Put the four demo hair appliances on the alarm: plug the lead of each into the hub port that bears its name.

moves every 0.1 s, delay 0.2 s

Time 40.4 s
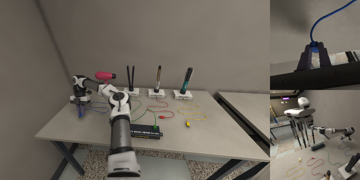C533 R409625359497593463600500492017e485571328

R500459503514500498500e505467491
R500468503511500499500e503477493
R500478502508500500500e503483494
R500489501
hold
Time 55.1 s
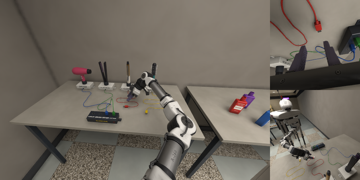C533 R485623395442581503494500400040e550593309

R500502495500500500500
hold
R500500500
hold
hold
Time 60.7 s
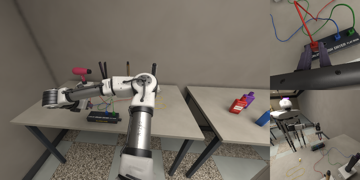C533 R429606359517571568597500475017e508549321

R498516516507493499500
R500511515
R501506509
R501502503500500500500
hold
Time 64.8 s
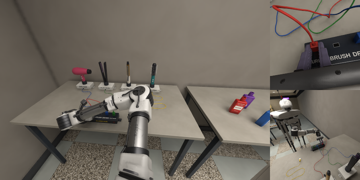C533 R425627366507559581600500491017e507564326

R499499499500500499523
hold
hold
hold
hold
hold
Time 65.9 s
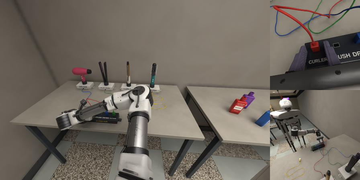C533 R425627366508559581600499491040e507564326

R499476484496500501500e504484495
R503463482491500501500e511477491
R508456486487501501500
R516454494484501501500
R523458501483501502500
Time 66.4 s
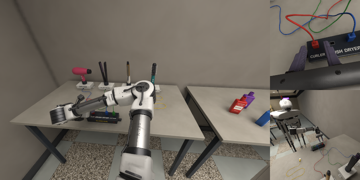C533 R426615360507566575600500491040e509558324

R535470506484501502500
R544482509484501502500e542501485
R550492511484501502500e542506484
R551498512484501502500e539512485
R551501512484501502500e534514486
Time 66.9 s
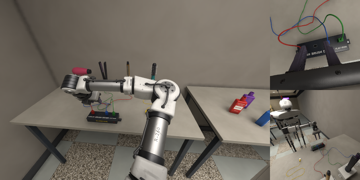C533 R443599362506585552599500489040e527553317

R551502512484501502500e530513486
R551501511484501502500e525512487
R552501511484501502500e520511489
R551501511484501502500e516510491
R551501511484501502500e512508493
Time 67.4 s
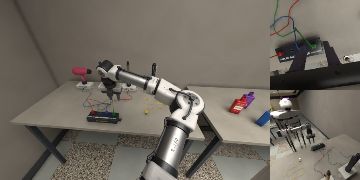C533 R470599368503597524599500487040e545560309

R550504511484501502500e508500493
R550508511484501502500e505495494
R548515511485501502500e502500498
R545523509485501502500e498501503
R540532508484501502500e495507506
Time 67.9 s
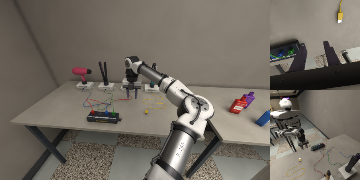C533 R497602374499600494599500485040e551562305

R535536507484501502500e491511510
R529538506486501502500e488513514
R525535505488501502500e488517514
R519527504491500501500e489516511
R513519503495500501500
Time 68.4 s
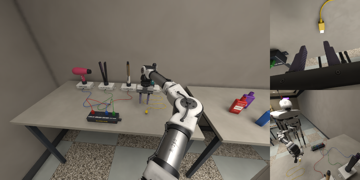C533 R516619377494594467599500483040e547566309

R507509502498500500500
hold
hold
hold
hold
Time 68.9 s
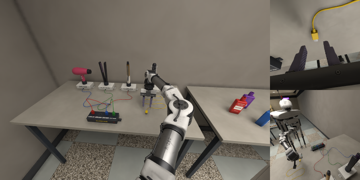C533 R521626378493591460599500483040e544572313

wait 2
R500508499500502500500
R500517498500504500500
R501522497500505500500
R501521498500504500500
R501518498
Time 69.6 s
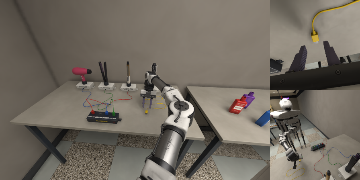C533 R521630378492591460598500480040e545574312

R500515498
R500509499
hold
hold
R500500500500500500460
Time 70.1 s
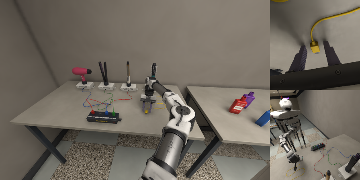C533 R522638377491591461597500477040e547579311

Re499496501
hold
R500499500
hold
hold
hold
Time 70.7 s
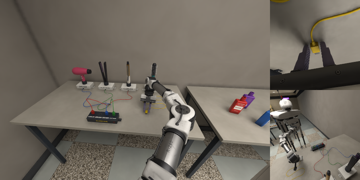C533 R522638377491591461597500477019e547578311

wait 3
R494488498503500499500
R488475497506500499500
R484464496511499498500
R481459497516499496500e516468480
R480456496518498496500e514464479
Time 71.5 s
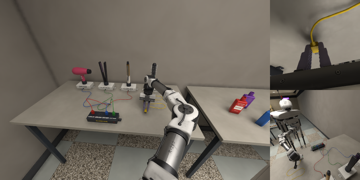C533 R519633376492593465597500477017e549575309

R479456496518498496500e511467479
R476459495518499496500e508472481
R471462494518499497500e505473483
R465468491518498497500e504484488
R461475490518498497500e502494495
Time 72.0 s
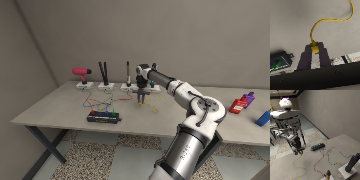C533 R508611374500600496598500480017e555558299

R457485489518498496500e500504502
R455492488518498496500e496506507
R454497488518498497500e492499508
R453498488518498498500e487493510
R453498487518498497500e483502518
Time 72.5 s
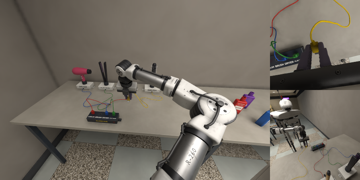C533 R487599369506595530599499483017e556555297

R453499487518498497500e478503521
R453499487518498498500e471498522
R453499487519498498500e467503526
R454504488519499497500e461505529
R456512490519499497500e456500526
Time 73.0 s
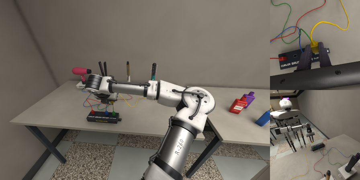C533 R462598362508580560599500487017e546553306

R464522493519498498500e457500521
R473531498518498498500
R483535507517498498500
R490533515515499498500
R497524518509499499500
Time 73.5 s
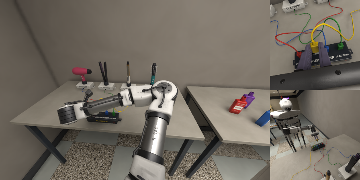C533 R441606358509554584599500490017e524556319

R500514516504499500500
R501505509
R501501503
hold
R500500500
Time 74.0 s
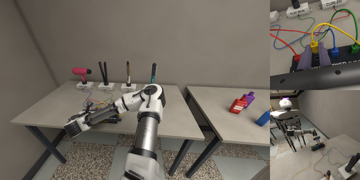C533 R438617365508540591600500492017e518561323

hold
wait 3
R499504498
R498507496
R497509495
R497508496
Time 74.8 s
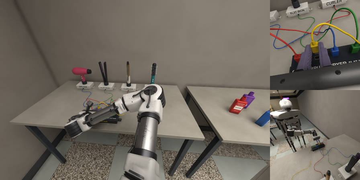C533 R438618364508540591600500492017e518561323

R499508500
R500507503
R500506504
R499505503
R499506501
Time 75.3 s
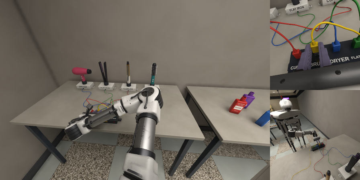C533 R437622364508540591600500492017e516564324

R500507500
hold
R500504501
hold
hold
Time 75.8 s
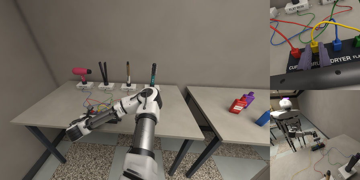C533 R437624365508539592600500491017e515566325

R500507501
R500510501
R500511502
R500512502
R500513503
R500514503
hold
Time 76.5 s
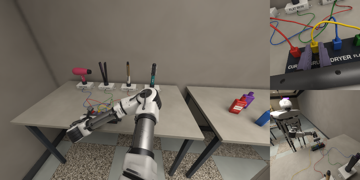C533 R437626365508538592600500491017e515567326

R500509503
R500506502
R500503502
R500503501e500496499
hold
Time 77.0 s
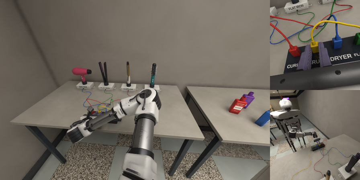C533 R437627365508539592600500491017e515568326

hold
R500501501
R500500500
R500499500
hold
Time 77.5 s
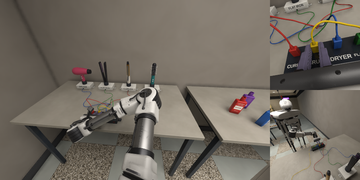C533 R437626364508539592600500491017e515566325

hold
R500499500500500500523
hold
hold
hold
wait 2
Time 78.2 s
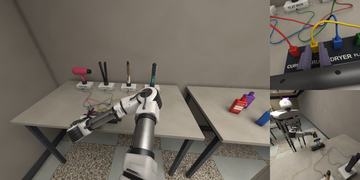C533 R437626364508540591600500492019e515566325

hold
hold
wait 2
R499491492497500500500
R499481485494500500500
R499473482489500501500
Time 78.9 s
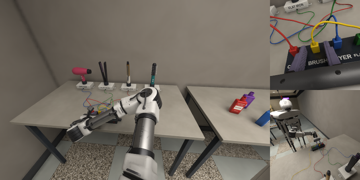C533 R437626364508541591600500492040e515566325

R498471482484500501500
R498468482482500501500
R498467483482500502500
R498468486482500502500
R499470488483500502500
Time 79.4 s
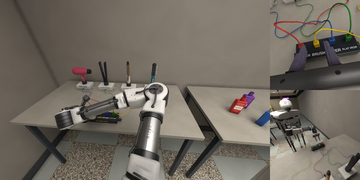C533 R436611355507562578600500491040e521559321

R499476490487500501500
R499484493491500501500
R499492497495500500500
hold
hold
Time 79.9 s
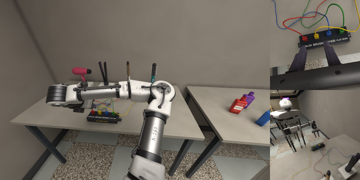C533 R436598349505579561600500492040e524556319

hold
hold
hold
hold
hold
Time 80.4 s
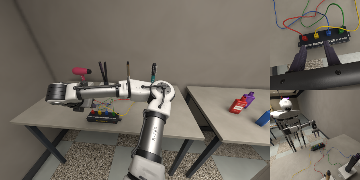C533 R436598349505579561600500491040e524556319

hold
hold
hold
hold
hold
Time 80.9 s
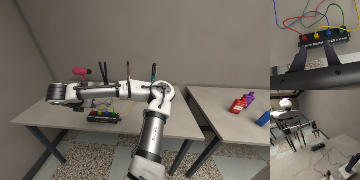C533 R436598349505579561600500491040e523556319

done
